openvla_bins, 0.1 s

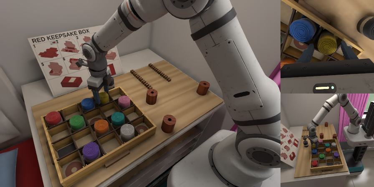R -174 7 709, -5 73 68, 30 -64 71, 72. Base. Camera 593, 5 -73 -68

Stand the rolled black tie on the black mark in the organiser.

129 115 124 128 128 128 167 128 128 128
